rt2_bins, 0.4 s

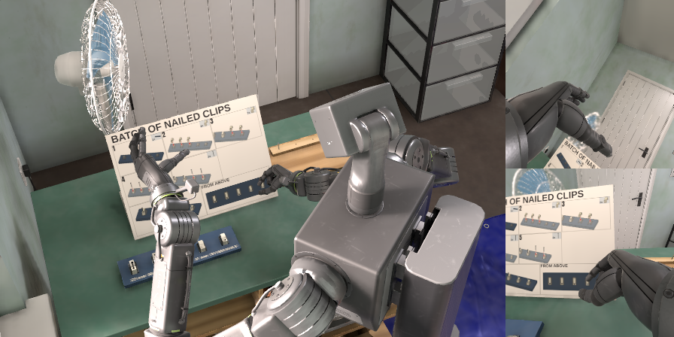R 451 -278 103, 62 38 -68, 59 -80 10, 8, tips 13 25 104, 13 54 105, 6 37 62, -8 34 55, -18 33 50. L 482 36 525, 28 -96 -5, -89 -24 -38, 81, tips 13 10 103, 18 -89 104, 3 -89 105, -11 -90 102, -24 -88 86. Base. Camera -256 835 1550, 38 -58 -72, -86 -51 -4

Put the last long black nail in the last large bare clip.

0 105 56 128 133 131 88 227 128 128 128 128 128 128 128 128 128 128 128 128 128 128 128 128 128 128 128 128 128 0 128 128 128 128 128 128 128 128 128 128 128 128 128 128 128 128 128 128
